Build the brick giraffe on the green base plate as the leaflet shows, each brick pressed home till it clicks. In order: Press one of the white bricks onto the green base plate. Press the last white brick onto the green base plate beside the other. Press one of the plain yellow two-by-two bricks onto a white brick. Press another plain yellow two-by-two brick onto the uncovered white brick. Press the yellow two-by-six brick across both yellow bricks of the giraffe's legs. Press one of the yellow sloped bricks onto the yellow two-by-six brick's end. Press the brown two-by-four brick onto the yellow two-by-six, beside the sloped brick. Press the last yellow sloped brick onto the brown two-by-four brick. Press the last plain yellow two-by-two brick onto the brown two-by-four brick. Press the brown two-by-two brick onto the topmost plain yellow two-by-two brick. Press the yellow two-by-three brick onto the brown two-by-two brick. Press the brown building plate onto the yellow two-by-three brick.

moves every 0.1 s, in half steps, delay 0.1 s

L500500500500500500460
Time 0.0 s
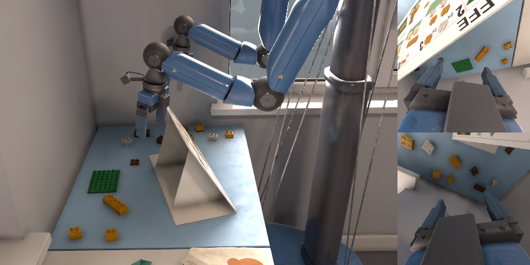C528 R477652633485599501426489433094e562620624 L464647531486599507454500411094e547614520

R508500494500504502500 L499504488500498502460
R521498485502508504500 L495508470500494506460
R537498474502516506500 L497516448500492510500
R554498465498524506500 L498524428498492510466
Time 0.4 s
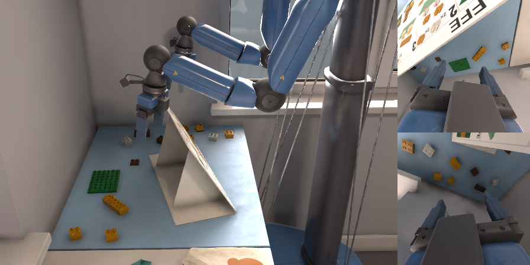C528 R482652629482598503422488439094e568620624 L463649525482598506457498410067e550615518

R568498457494532508500 L498530408495490512500
R581496450490538509500 L501538392495488512500
R589496448486540507500 L506542382497488512500
R591496448482540503500 L510544380498488510500
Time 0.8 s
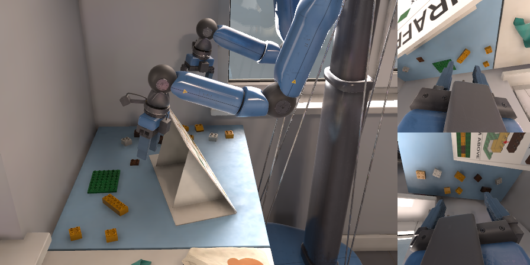C528 R499651619477597502409479463094e589617626 L463657502474596502465493406048e556617513

R584496452480536501500 L511542390500488508500
R576496458482530499500 L511540402502488508500
R564496467484522497500 L510532420504488506500
R547496476488516497500 L509522440504490504500
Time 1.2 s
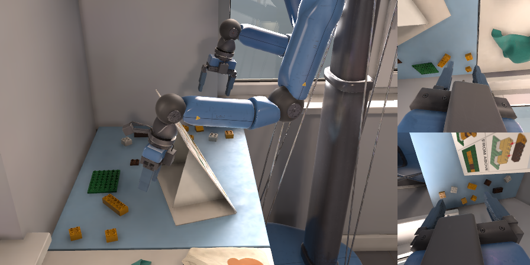C528 R516650610476597494404475488094e605610636 L465666480468595502474493404048e558617509

R531498483492510498500 L506514460502494504500
R519500489494506498500 L505510476502496504500
R510500494 L502504490
hold
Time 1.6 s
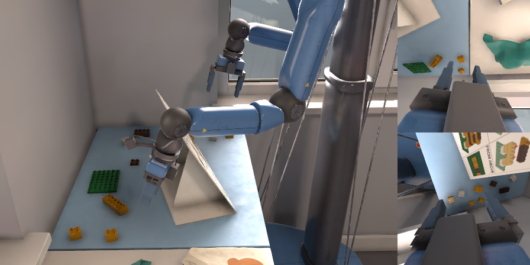C528 R521650607477597491403476495094e608607640 L466668474466594502478494403048e559617507

hold
L500500500
B500500498
B500501491
B500501482
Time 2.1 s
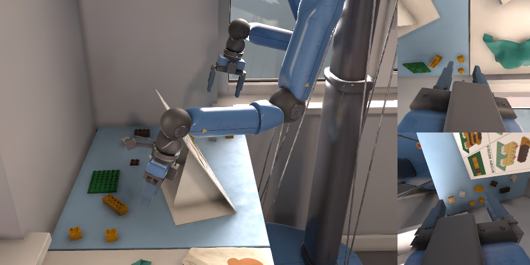C528 R521650608477597492403476496094e609608640 L465668475466594502477494403048e558617507

B499501474
B499502466
B499503458
B499503451
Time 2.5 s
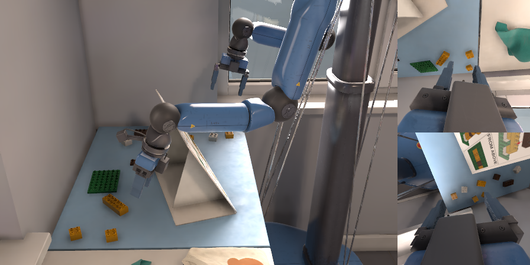C528 R526650614476597494403476505094e616608637 L457668488466594506467494406048e552617510

B499503444
B499504438
B499504433
B499504429
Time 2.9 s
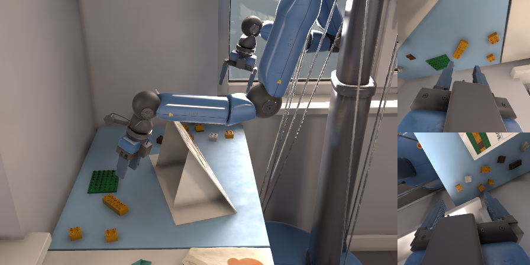C528 R535650624475597499406476523094e628608630 L444668513468594512450494414048e542617517

B499504425
B499505422
B499505420
B499505419
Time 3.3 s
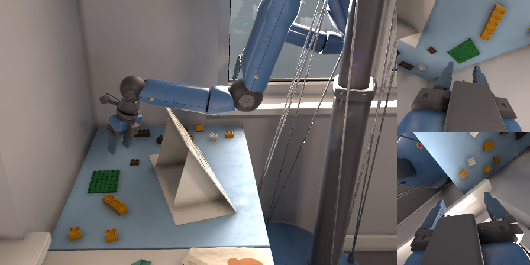C528 R549650634476597504414476545094e641608617 L434668549472594519431494428048e530617529

B499504420
B499504422
B498504423
B498505426
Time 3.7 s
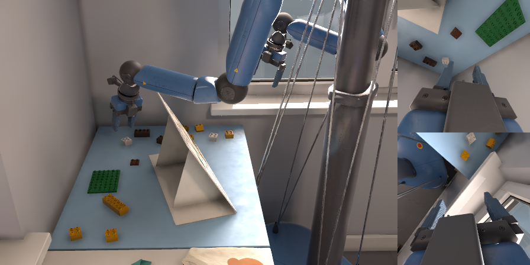C528 R566650641478597510428476565094e651607602 L434668586477594526415494447048e522617543

B499505430
B499504435
B499503440
B499503446
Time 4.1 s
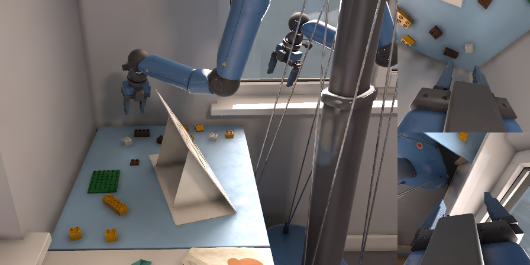C528 R581650643480597515442476578094e657607588 L441668616483594530406494465048e519617556

B500503453
B500502461
B499502469
B499501477
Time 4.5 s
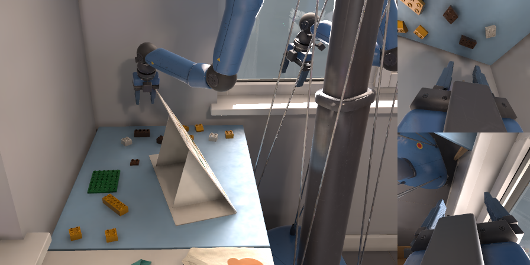C528 R591650643482597517453476585094e658607579 L447668633487594532403494477048e517617565

B500501485
hold
hold
hold
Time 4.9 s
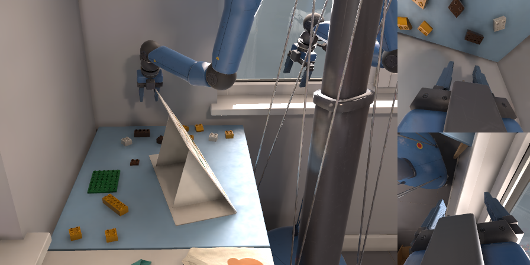C528 R592650642483597517455476586094e659607577 L449668637488594532402494480048e517617566

hold
hold
L492506494495508506500
L480516487488520514500
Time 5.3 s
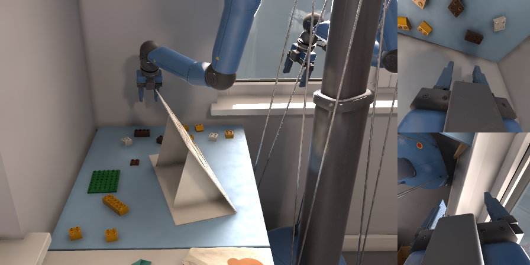C528 R592650642483597517455476586094e659608577 L448669636487594531402492482048e517617567

L468526479482530518500
L460536473476540521500
L452544466467552521500
L448548462457560518500
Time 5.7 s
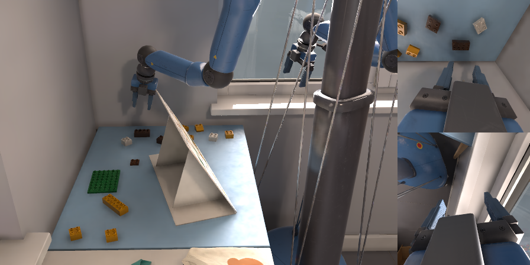C528 R592650642483597517455476586094e659608577 L440677631480596518404477516048e513616569

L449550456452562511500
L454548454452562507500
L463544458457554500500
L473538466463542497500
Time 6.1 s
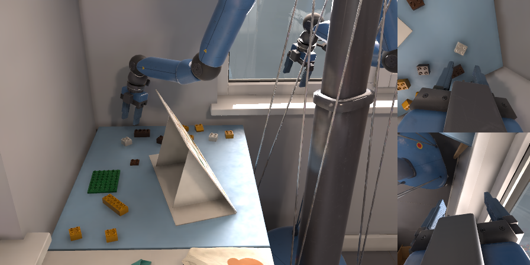C528 R592650642483597517455476586094e659607577 L430688621478597493424487563048e503611577

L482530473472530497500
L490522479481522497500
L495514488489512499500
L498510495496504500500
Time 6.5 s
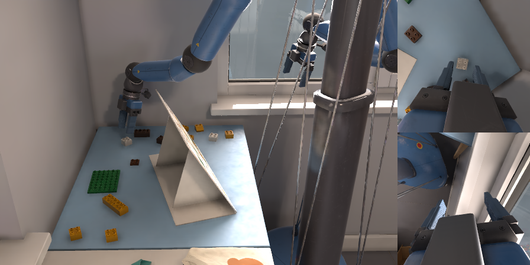C528 R592650642483597517455476586094e659607577 L427693616478596482436500577048e498607581

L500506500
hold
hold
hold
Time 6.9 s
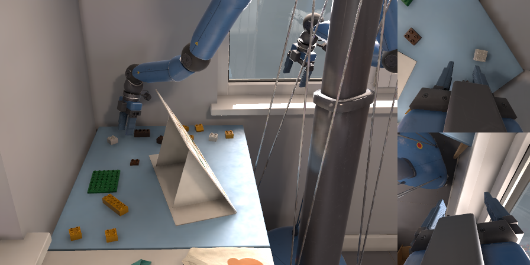C528 R592650642483597517455476586094e659608577 L427694616477596481436500577048e498607581

hold
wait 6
L496496503505490498500
L490494506511476497500
L484492510517464498500
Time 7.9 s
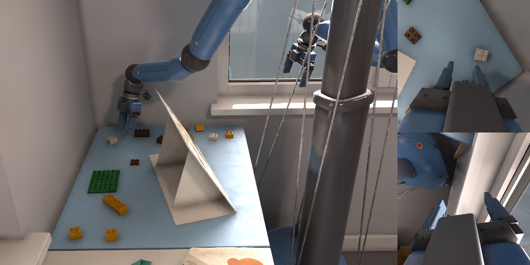C528 R592650642483597517455476586094e659608577 L426694617479596483432498573048e496606582

L478492511523454498500
L474492511529440497500
L471490512532432499500
L469490509534426500500
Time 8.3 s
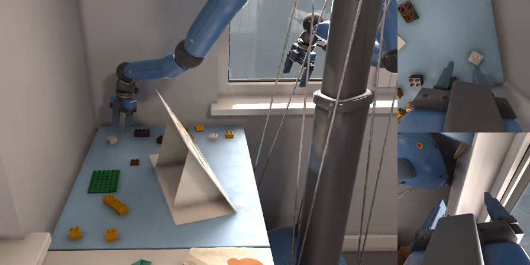C528 R592650642483597517455476586094e659607577 L421692619486599495409489539048e490603581

L470492505534424500500
L474492502532424499500
L479496498529426497500
L481498497527432496500
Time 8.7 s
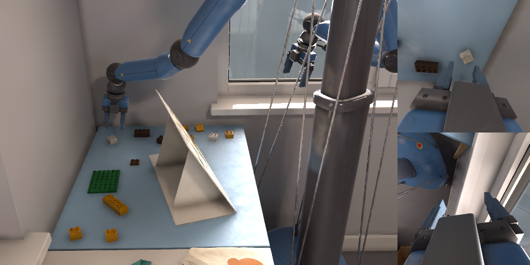C528 R592650642483597517455476586094e659608577 L416691620485598509402487487048e489603578

L487498498523442494500
L492500498518456496500
L494500499513468497500
L496500498510480498500
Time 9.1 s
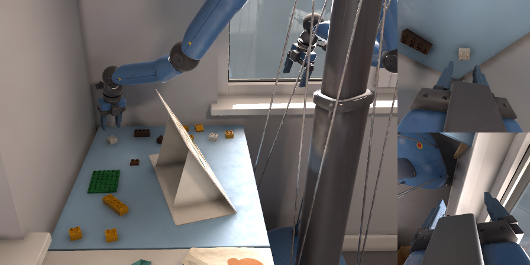C528 R592650642483597517455476586094e659608577 L412690620482596520419497442048e489605574

L498498499507488499500
hold
hold
L500502500
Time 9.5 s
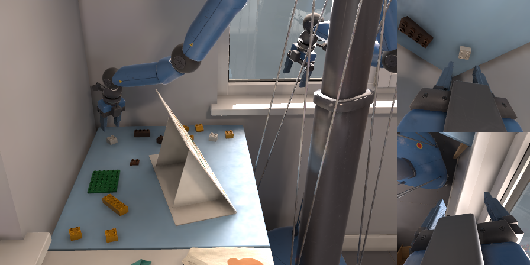C528 R592650642483597517455476586094e659608577 L412690620481596523424500435048e490605574

R500508500e500508500 L500508500e499508502
R500518500e500518500 L500518500e500518500
R500520500e500522500 L501522498e500522500
R500512500e500514500 L500512500e500516500
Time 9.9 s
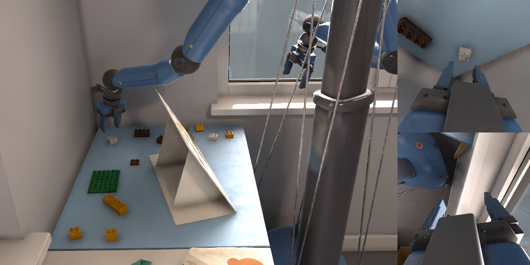C528 R592653642483597517455476586094e659611577 L412693620481596523424500435048e490608574

hold
hold
hold
hold
hold
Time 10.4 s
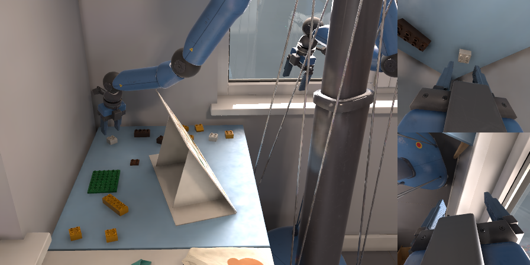C528 R592654642483597517455476586094e659611577 L412694620481596523424500435048e490609574

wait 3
L500516500
L502532501
L502540501
L499540502498502499472
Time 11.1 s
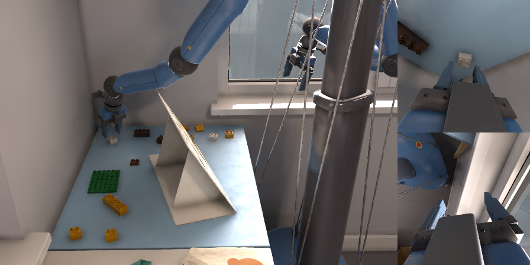C528 R592654642483597517455476586094e659611577 L412700620481596523424500435048e486606575

L500528500
L500516500499500502500
hold
hold
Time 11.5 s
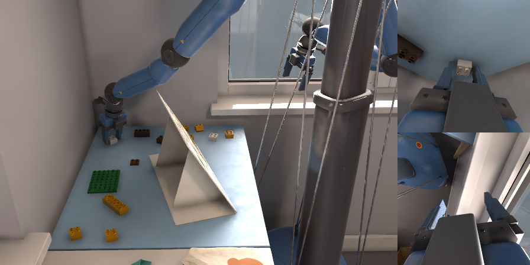C528 R592654642483597517455476586094e658611577 L412705620481596522423499436039e482602578

hold
L500500500501500498490
L500500500501500498490
L500500500500500500490
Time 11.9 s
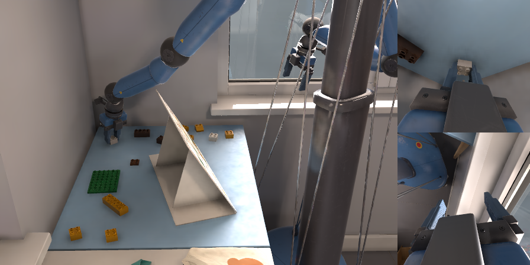C528 R592654642483597517455476586094e658611577 L412704620482596522423500436031e481601578

hold
hold
hold
hold
L498490499
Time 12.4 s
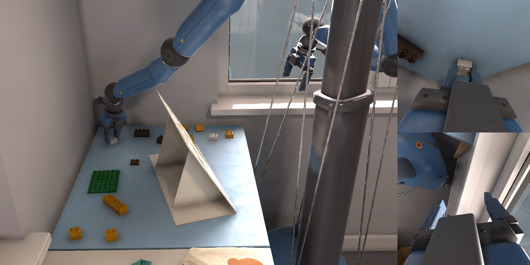C528 R592654642483597517455476586094e658611577 L412704620481596522423500436031e481602578

L498480499
L498472490496506498500
L498466479494512495500
L496462451488524492500
